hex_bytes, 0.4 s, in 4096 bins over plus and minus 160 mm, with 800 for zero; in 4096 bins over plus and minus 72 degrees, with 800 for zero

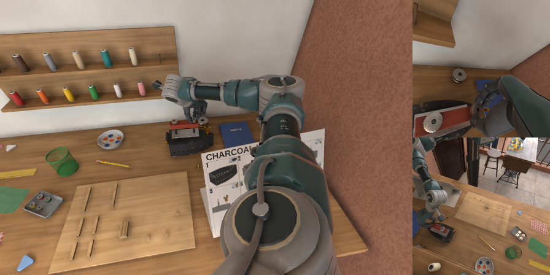R -53 524 641, 1 100 -1, 55 0 84, 18, tips 16 30 124, 24 64 125, 6 63 124, -10 43 56, -22 42 51. Base. Head -60 45. Camera 704, 0 71 71, 100 0 0

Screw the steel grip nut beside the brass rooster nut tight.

8067FC7FF802809963F6E800800800800800800804812803800800800800800800800800800800800
